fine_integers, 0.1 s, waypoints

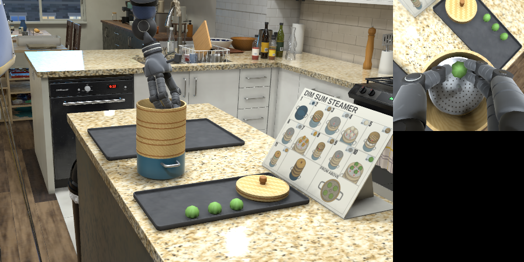R 697 -287 216, 30 -28 -91, -56 -82 6, 25, tips 0 -25 177, 15 21 178, -15 25 178. Base. Camera 501 -1705 583, 18 94 -29, 98 -18 3
69737,-28660,21575,27787,-8412,5647,2548,0,-2519,17695,1517,2087,17764,-1517,2471,17847,0,0,0

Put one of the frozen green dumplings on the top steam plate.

69689,-28632,21580,27807,-8468,5592,3108,0,-2833,17703,1517,2439,17765,-1517,2622,17848,-3,1,4
